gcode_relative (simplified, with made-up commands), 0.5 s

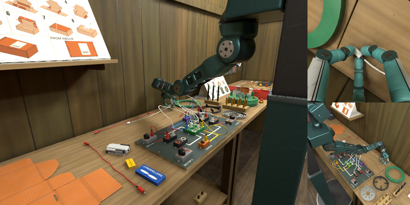R 610 -270 18, -2 -33 -94, 4 94 -33, 14, tips 0 -17 152, 12 7 152, -14 8 152. Base. Camera -174 690 396, 69 -68 -27, -71 -71 -3

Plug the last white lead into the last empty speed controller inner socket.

G91 G1 X0.8 Y-0.2 Z17.7 A0.0 B0.0 C0.0 S0.0
M100 (thumb) 0.0 3.7 -1.4
M100 (index) -5.9 -3.5 -3.0
M100 (middle) 5.1 -3.6 -3.5
